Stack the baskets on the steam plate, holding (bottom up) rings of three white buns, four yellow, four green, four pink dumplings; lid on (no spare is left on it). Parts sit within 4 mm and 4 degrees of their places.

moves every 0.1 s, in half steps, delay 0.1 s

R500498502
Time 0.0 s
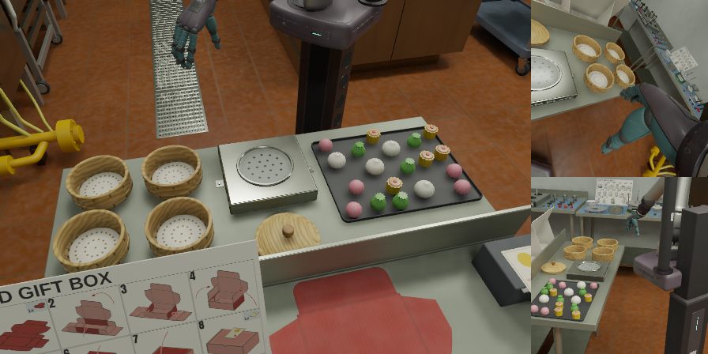C546 R458633488500600500441500419096t515488623i521606624m504606625r487607622l472604602e509520564

B501498503
B502494511
R500500502 B504488522
B506482534
B509476544
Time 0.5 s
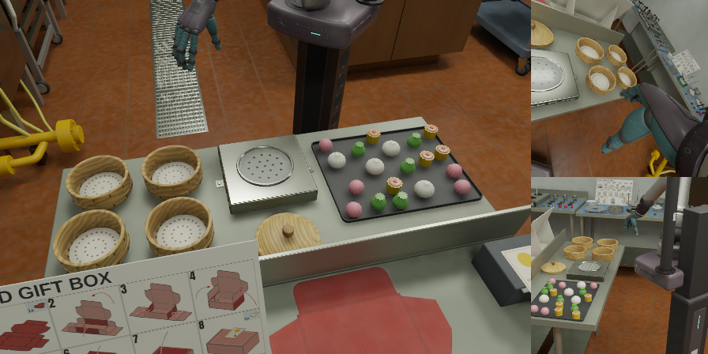C546 R459633485500600500445500417096t515488623i521606624m504606625r487607622l472604602e507520564

B511471553
B513467561
B515464568
B516461574
B517459578
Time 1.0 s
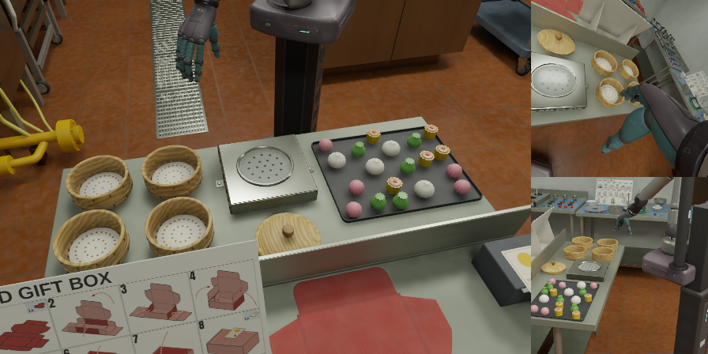C546 R463633473500600500464500407096t515488623i521606624m504606625r487607622l472604602e494520560

B517458580
B518458580
B518459579
B517460576
B515462572
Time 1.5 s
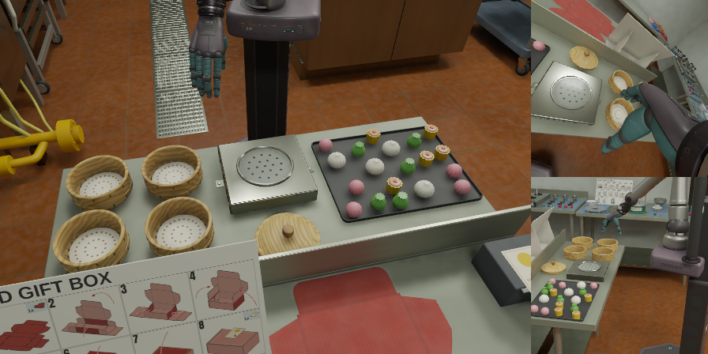C546 R472633458500600500493500400096t515488623i521606624m504606625r487607622l472604602e476520551

B514465566
B512469559
B510473551
B508478541
B506483531
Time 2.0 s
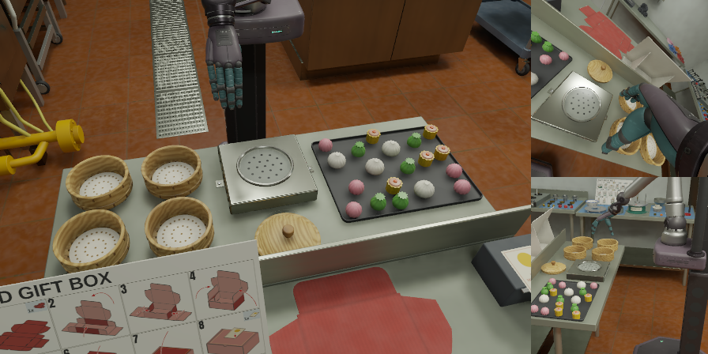C546 R481633449500600500516500401096t515488623i521606624m504606625r487607622l472604602e464520540

B504490520
B502496509
hold
hold
hold
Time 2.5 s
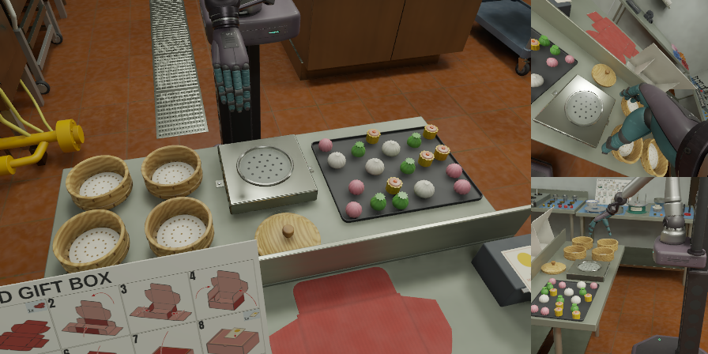C546 R484633447500600500520500402096t515488623i521606624m504606625r487607622l472604602e462520536

hold
R476494478498510500500t500504501i500496501m500495500r500495500l500497502
R453488451494520501500t500512501i500488501m500488500r500488500l500491505
R426480423490530502500i500486501m500488500r500488500
R409476406488536502500t500512500i500489500m500488500r500489500l501491504
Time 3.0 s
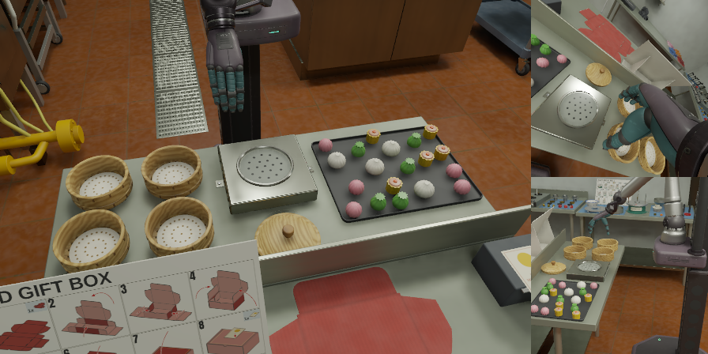C546 R480632443500600498514498401086t515496624i521596626m504598625r488598622l472598606e463520535

R397472398489540504500t500512500i500489500m500488500r500488500l501490503
R391472397489542504500t500513500i500489500m500488500r500488500l500490502
R387472398487544504500t500513500i500489500m500488500r500488500l500487501
R386472400487544504500t500503500i500499500m500499500r500495500l500494500
R384472402487544504500t501513498i500494499m500497499r500495500l500495500
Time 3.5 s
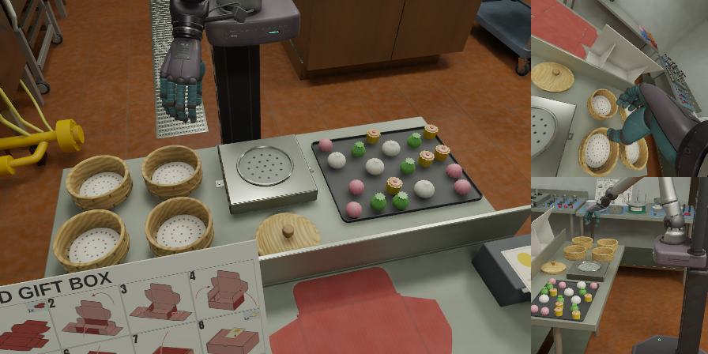C546 R459627421497600491486491401049t515515624i521579626m504579625r488579622l472581609e467523524

R380470403487544504500t500503500i500496500m500495500r500496500l500497500
R378472405487544504500t500502500m500495500r500497500
R379472409487544504500t500502500i500498500m500499500
R384474416487540504500t501514498i500492499m500498500
R392476425489538504500t500499500i500500499m500499500
